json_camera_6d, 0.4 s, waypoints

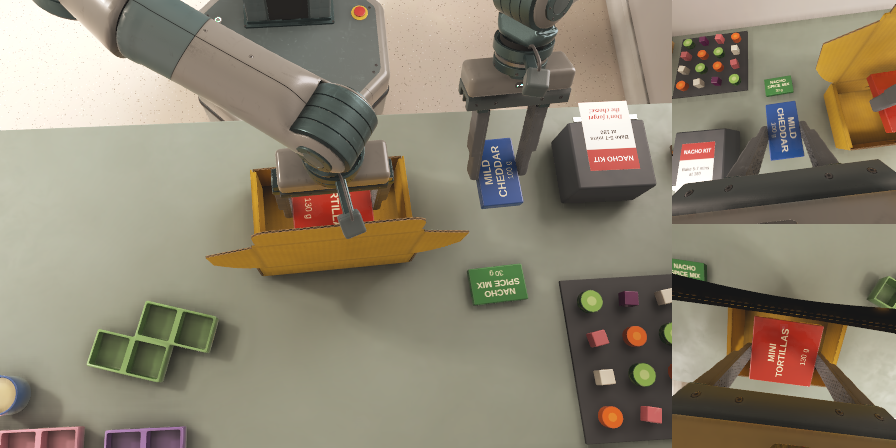R -6 -29 825, -1 25 97, -99 10 -3, 113. L 230 -82 831, 4 68 73, -99 10 -3, 58. Base. Camera 899, 1 -27 -96
{"right": {"position": [-0.006, -0.029, 0.825], "rotation": [0.101, 0.963, -0.251, -0.995, 0.095, -0.035], "gripper": 0.113}, "left": {"position": [0.230, -0.082, 0.831], "rotation": [0.093, 0.725, -0.683, -0.995, 0.098, -0.032], "gripper": 0.058}, "base": [0.000, 0.000, 0.000]}

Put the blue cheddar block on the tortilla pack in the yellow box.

{"right": {"position": [-0.007, -0.009, 0.899], "rotation": [0.101, 0.963, -0.252, -0.995, 0.095, -0.034], "gripper": 0.111}, "left": {"position": [0.231, -0.082, 0.830], "rotation": [0.094, 0.724, -0.684, -0.995, 0.098, -0.032], "gripper": 0.056}, "base": [0.000, 0.000, 0.000]}
